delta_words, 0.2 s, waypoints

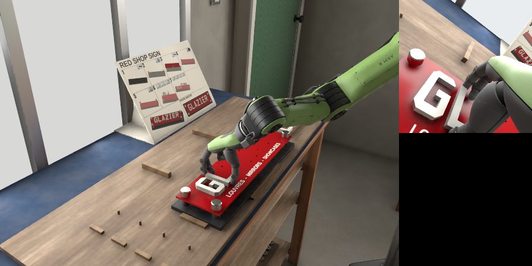R 59 513 767, 0 100 0, -82 0 57, 59, tips 15 9 125, 23 89 125, 6 77 125, -10 43 56. Base. Camera 579, 0 45 89, 100 -1 0

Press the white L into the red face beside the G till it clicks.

R up 2 away 1 tipaway 0 close 16t501508500i499493500m500500500r500500501 B500500499
